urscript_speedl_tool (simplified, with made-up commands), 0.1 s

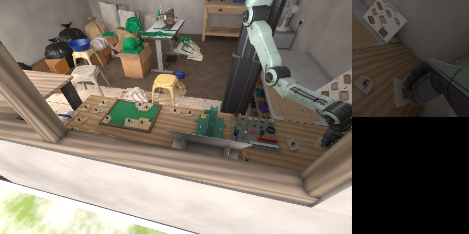R 731 659 467, -1 100 0, 100 1 2, 6, tips 20 42 148, 31 67 150, 8 68 150, -13 51 70. Base. Camera 886, -2 70 71, 100 2 0

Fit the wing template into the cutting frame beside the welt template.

speedl(in_tool([0.014, -0.108, -0.034, -0.04, 0.01, 0.48]), a=5)
rq_move(255)
set_thumb([0.000, 0.000, 0.000])
set_index([0.000, 0.000, 0.000])
set_middle([0.000, 0.000, 0.000])
set_ring([0.000, 0.000, 0.000])
set_base([0.000, 0.000, 0.00])
